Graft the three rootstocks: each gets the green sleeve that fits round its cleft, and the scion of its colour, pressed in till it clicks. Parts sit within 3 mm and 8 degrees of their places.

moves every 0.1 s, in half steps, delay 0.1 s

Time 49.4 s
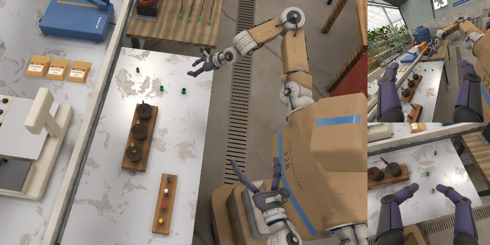C562 R513791472436572527545506589044t500468646i500529646e603723480 L555720333480507598595524518126t500575646i500426647e576749222

R494612508503518493500t500498500
R495610505502518491500
R496612501502518491500
R498606500503516493500
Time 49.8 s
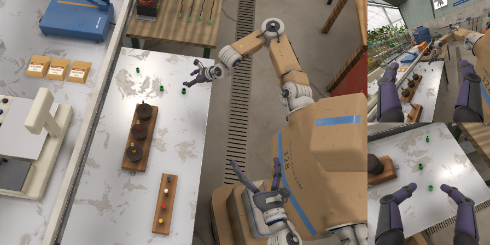C562 R511815474445575536556502583050t500466646i500533646e591742481 L556720333480507598595524518126t500575646i500426647e576749222

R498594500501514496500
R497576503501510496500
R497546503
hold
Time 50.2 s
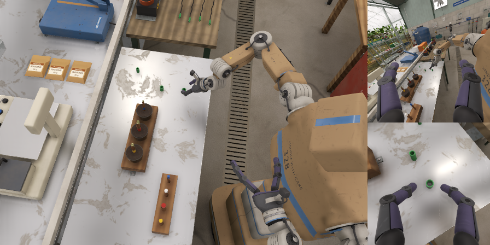C562 R510831475450577540562500578051t500466646i500533646e587754478 L556720333480507598595524518126t500575646i500426647e576749222

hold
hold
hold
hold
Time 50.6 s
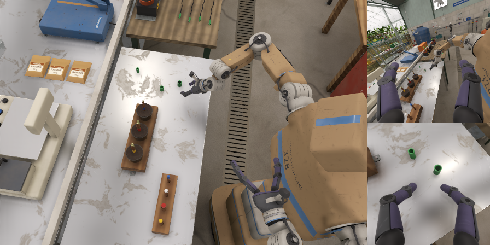C562 R510831475450577540562500579051t500466646i500533646e587754478 L556720333480507598595524518126t500575646i500426647e576749222

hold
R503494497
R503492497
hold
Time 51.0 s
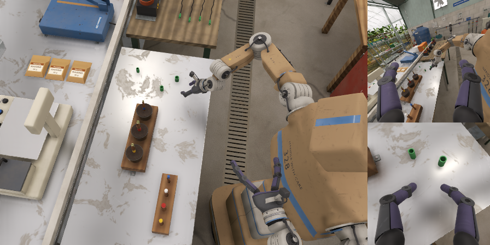C562 R510831475450577540562500579051t500466646i500533646e587754479 L556720333480507598595524517126t500575646i500426647e576749222

hold
hold
R490486529
R479476560
R470472583
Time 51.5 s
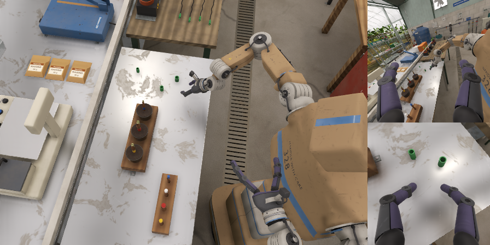C562 R508829481450577540562499578051t500466646i500533646e588752479 L556720333480507598595524518126t500575646i500426647e576749222

R467480588
R470502568
R478522540
R489520517
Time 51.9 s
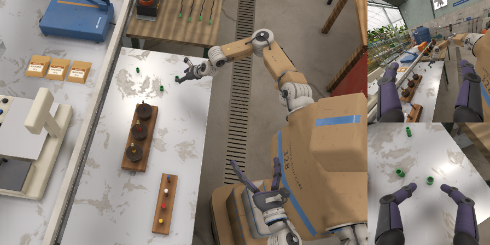C562 R502830495450577540562500579051t500466646i500533646e587753479 L556720333480507598595524518126t500575646i500426647e576750222

R499506504
hold
hold
hold
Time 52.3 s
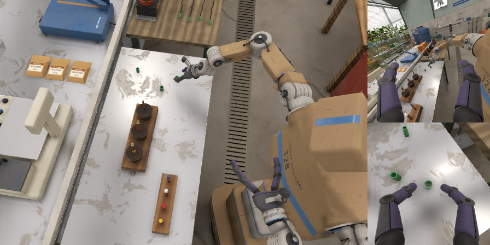C562 R501831496450577540562500579051t500466646i500533646e587753479 L556720333480507598595524517126t500575646i500426647e576750222

hold
R495522503t500505500i500495500
R489546507500500502500
R488556509t500505500
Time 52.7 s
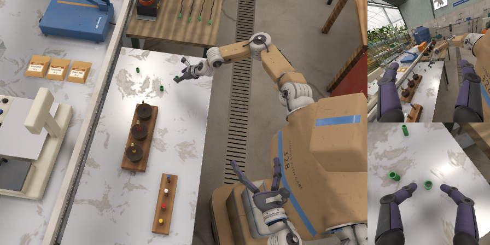C562 R499837497450577540562500579043t500470646i500530646e586757478 L556720333480507598595524518126t500575646i500426647e576750222

R490544509t500505500i500495500
R495524505t500505500i500495500
Rt500505500i500495500
Rt500505500i500495500
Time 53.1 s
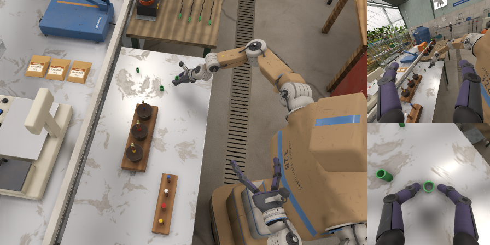C562 R498842498449576540562500579032t500476646i500525646e584762476 L556720333480507598595524517126t500575646i500426647e576749222

Rt500505500i500495500
Rt500505500i500495500
Rt500505500i500495500
Rt500505500i500495500
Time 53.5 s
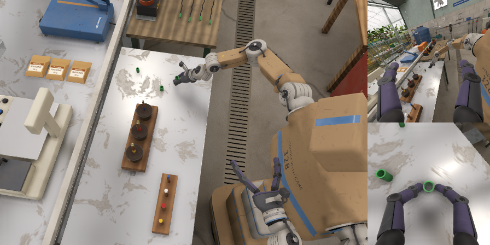C562 R498842498449576540562500579022t500481646i500520646e584762476 L556720333480507598595524518126t500575646i500426647e576750222

Rt500505500i500495500
Rt500502499i500497499
Rt500505498i500491497
Rt500509496i500486494
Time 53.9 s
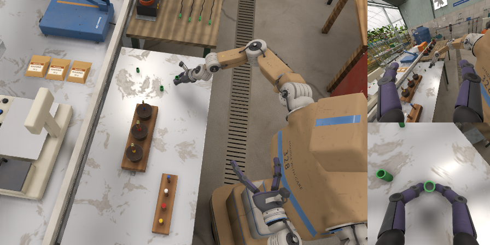C562 R498842498449576540562500579019t500483646i500518647e584762476 L556720333480507598595524518126t500575646i500426647e576750222

Rt500510496i500486494
Rt500511496i500485495
Ri500486495
hold
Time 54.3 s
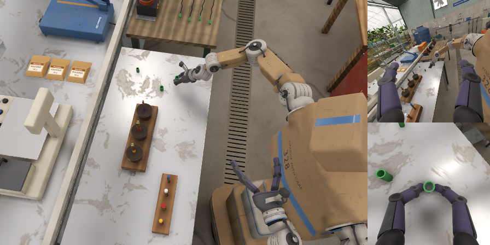C562 R498842498449576540562500579017t500484646i500518646e584762476 L556720333480507598595524517126t500575646i500426647e576750222

R502490498
R502466498
R501436494
R493414477
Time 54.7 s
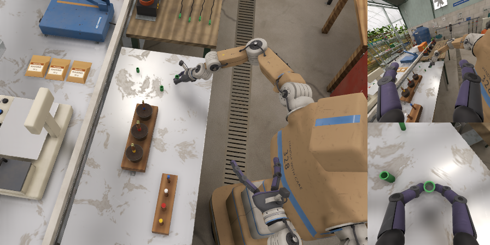C562 R498835497449576540562500579017t500484646i500518646e585759477 L556720333480507598595524517126t500575646i500426647e576750222

R482400457
R472400441500490498500
R468404433500480498500
R467408429500478500500
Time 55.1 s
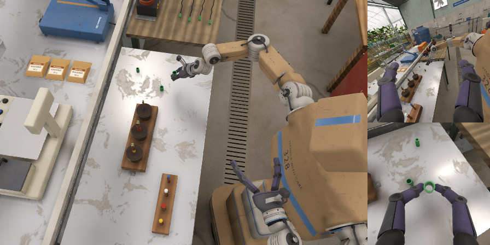C562 R492815485446576536555500584017t500484646i500518646e582755477 L555720333480507598595524518126t500575646i500426647e576750222

R467410426500480500500
R464410422500480500500
R463414420500480500500e438490469
R463420418500480500500e438472469
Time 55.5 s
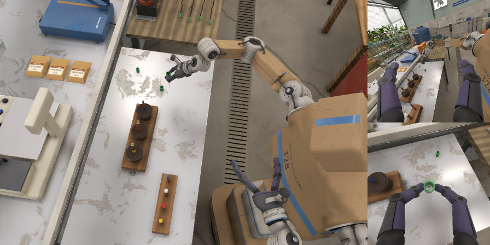C562 R484798470441576528542500591017t500484646i500518646e573755473 L555720333480507598595524518126t500575646i500426647e576750222

R460426415500480500500e440450469
R459434411500480500500e440444462
R456438405500480500500e442440460
R455452402500478500500e445450455
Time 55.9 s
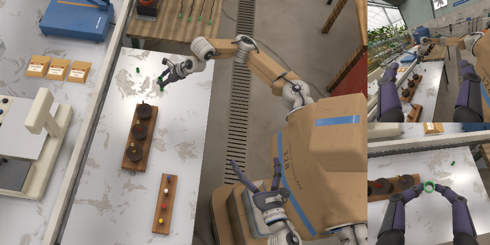C562 R475786451439577519529500596017t500484646i500518646e561744466 L555720333480507598595524518126t500575646i500426647e576749222

R453464400500476500500e450454452
R452480396500474500500e449460448
R452494396500474500500e453468445
R455508400500472500500e459486448
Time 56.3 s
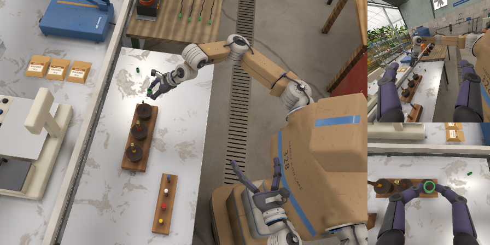C562 R464784430437577508512499599017t500484646i500518646e552736456 L556720333480507598595524518126t500575646i500426647e576749222

R455516400500468502500
R459532409500476502500
R463546418498486500500
R478554448
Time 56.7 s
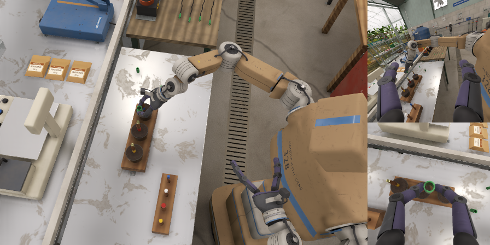C562 R455791412437577499497499600017t500484646i500518646e544737445 L555720333480507598595524518126t500575646i500426647e576749222

R493550479
R503534497500500502500
hold
hold
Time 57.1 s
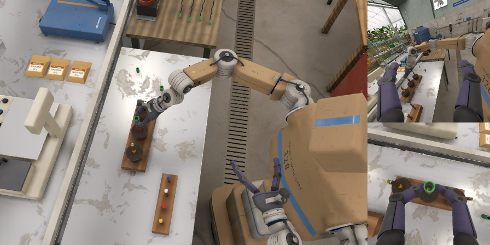C562 R455797411436577499497499600017t500484646i500518646e543741443 L556720333480507598595524518126t500575646i500426647e576749222

hold
hold
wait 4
R504500501
R505502503
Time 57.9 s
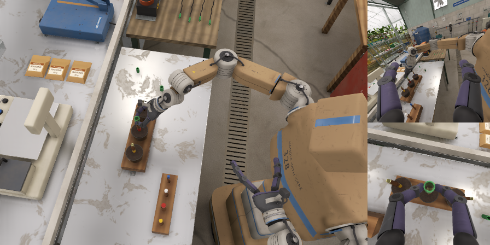C562 R455798411436577499497499600017t500484646i500518646e543741444 L556720333480507598595524518126t500575646i500426647e576749222

R505504503
R502506502
R502508500
R502508500
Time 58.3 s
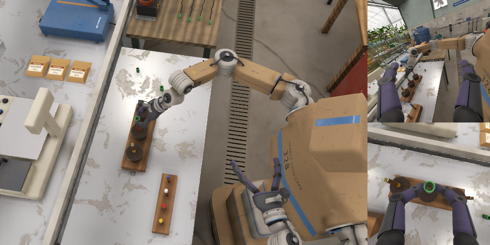C562 R455800411436577499497499600017t500484646i500518646e544742444 L556720333480507598595524518126t500575646i500426647e576749222

R504508499
R504508499
R504508499
R504510499
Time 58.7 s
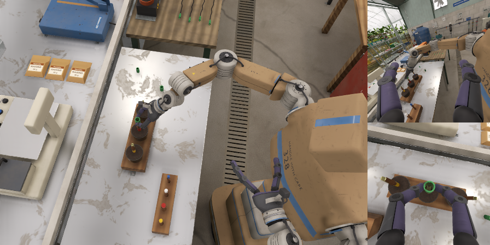C562 R455802412436577499497499600017t500484646i500518646e544744444 L556720333480507598595524518126t500575646i500426647e576749222

R502510500
R502508500
R504508499
R504508499
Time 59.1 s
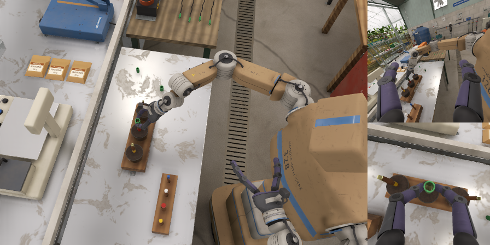C562 R455805412436577499497499600017t500484646i500518646e544745444 L556720333480507598595524518126t500575646i500426647e576749222

R504508499
R504508499
R504510499
R502508500
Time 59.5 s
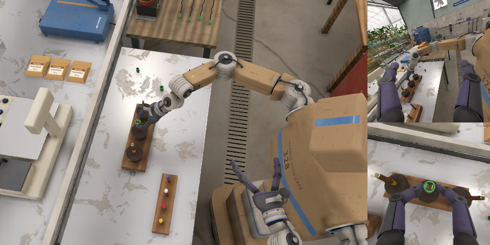C562 R455807412436577499497499600017t500484646i500518646e544746444 L556720333480507598595524518126t500575646i500426647e576749222

R502506500
hold
hold
hold
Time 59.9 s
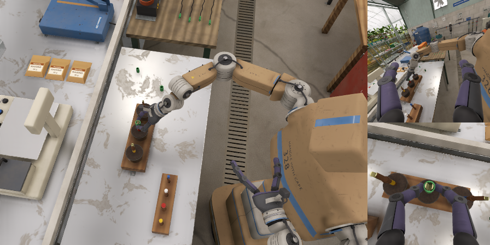C562 R455808412436577499497499600018t500483646i500518646e544747444 L556720333480507598595524518126t500575646i500426647e576749222

Rt500505498i500492497
R504498499t500501500i500499500
Rt500498500i500502500
Rt500496500i500504500
Rt500488500i500510500
Rt500486500i500513500
Rt500490500i500509500
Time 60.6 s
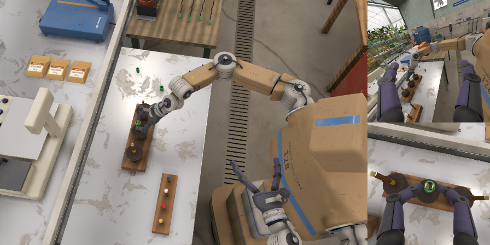C562 R455809412436577499497499600041t500471646i500529647e544747444 L556720333480507598595524518126t500575646i500426647e576749222

Ri500504500
hold
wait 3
R508482500
R516454500
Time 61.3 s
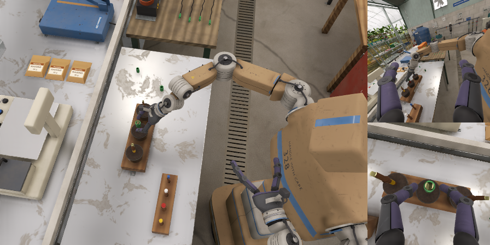C562 R455808412436577499497499600045t500469646i500531647e544746445 L555720333480507598595524518126t500575646i500426647e576749222

R535440510
R559446532500498500500
R576466554500494500500
R586486571498490500500
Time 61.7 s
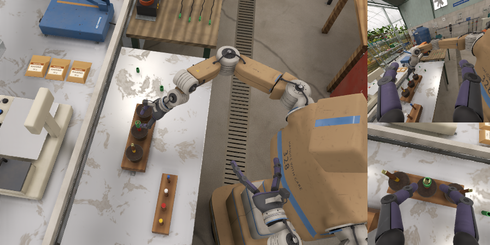C562 R466798417436576498495499600045t500469646i500531647e551742455 L556720333480507598595524517126t500575646i500426647e576749222

R582500572498490498500
R572506562500492498500
R548504540
R522500515 L502498498
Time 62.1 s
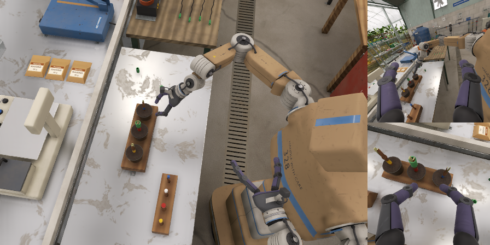C562 R479799430436576494490500600045t500469646i500531647e565743469 L556720333480507598595524517126t500575646i500426647e576749222

hold
hold
R504496499
B502496499
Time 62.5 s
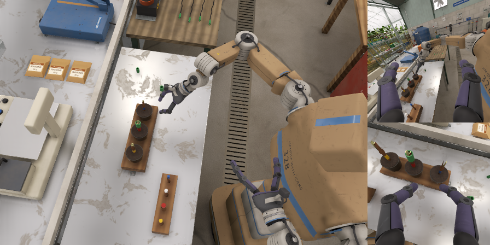C562 R480799430436577494490500599045t500469646i500531647e566743469 L555720333480507598595524518126t500575646i500426647e576749222

B507485497
B514470493
B520458490
B522454489
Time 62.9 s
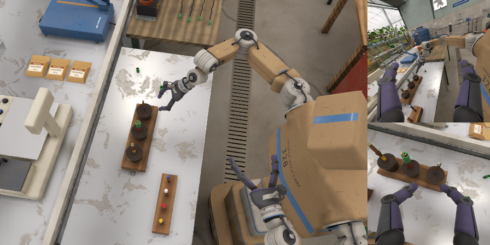C562 R477798438436577495491499600045t500469646i500531647e561743480 L551720340481507598596524516126t500575646i500426647e567749233

B521457490
B516467493
B508482496
hold
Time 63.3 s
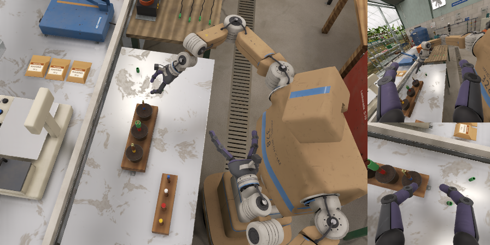C562 R468800458436577496494500600045t500469646i500531647e556743494 L540721359484508598596524514126t500575646i500426647e557749246

hold
hold
hold
hold
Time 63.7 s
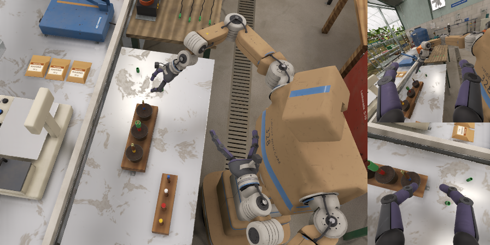C562 R469798457436577496494499600045t500469646i500531647e556743494 L541720357484507598596524514126t500575646i500426647e557749247

hold
hold
R503496497500498500500
hold
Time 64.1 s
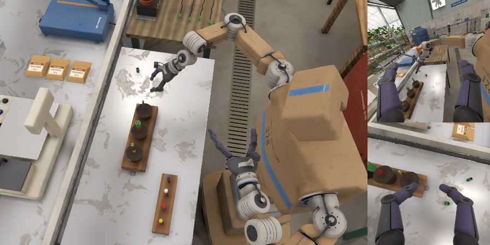C562 R469799458436577496493500600045t500469646i500531647e556743494 L540720358484507598596524514126t500575646i500426647e557749247

hold
R502500500 L504500499
R503510497e495526497 L503512497e498518502
R503526497e493554495 L503528497e497536503
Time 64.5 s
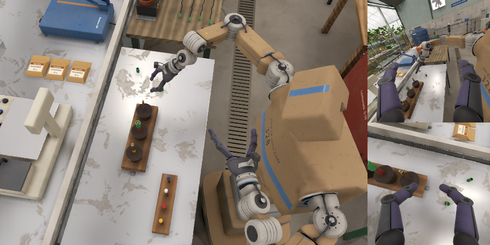C562 R469799458436577496493500600045t500469646i500531647e556745494 L540721358484507598596524514126t500575646i500426647e557750247

R503542497e493572495 L502542498e495552503
R502546500e493574495 L502544498e495554503
R502540498e493568495 L503540497e495548503
R502524498e493550495 L506526499e495534505
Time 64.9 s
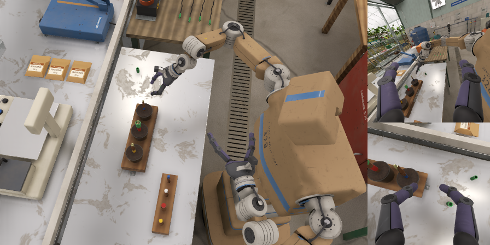C562 R469810458436577496493500600045t500469646i500531647e556759493 L540731358484507598596524514126t500575646i500426647e556760247

Re495530495
hold
hold
hold
